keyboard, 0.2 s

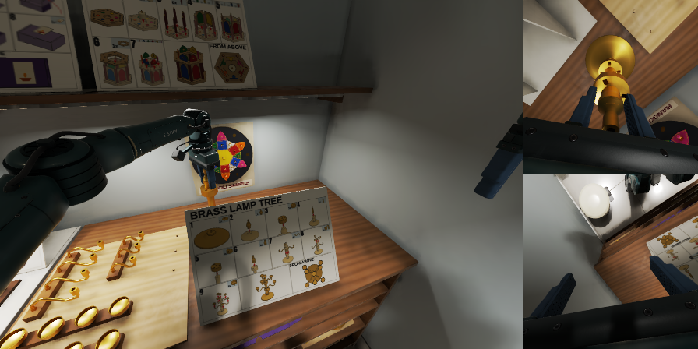R 406 149 222, 0 100 -1, -100 0 2, 110. L -185 317 512, 0 100 1, -73 -1 68, 41. Base. Head 1 29. Camera 566, 0 49 87, 100 0 0

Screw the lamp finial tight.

L> x38
